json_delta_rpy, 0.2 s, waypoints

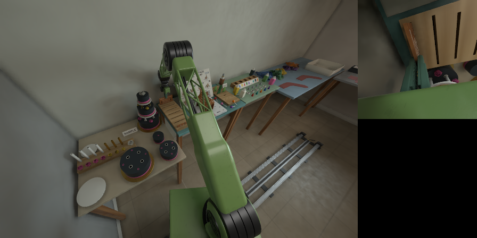R 1007 252 929, 0 0 -100, -90 -44 0, 5. Base. Camera 21 189 1633, 70 -5 -71, -7 -100 0

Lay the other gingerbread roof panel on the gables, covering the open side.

{"arm": {"position": {"x": 0.0, "y": 0.0, "z": 5.0}, "rotation": {"roll": -0.3, "pitch": 0.0, "yaw": 0.0}, "grip": 0.00}, "base": {"forward": 0.3, "left": -0.5, "turn_left": 0.0}}
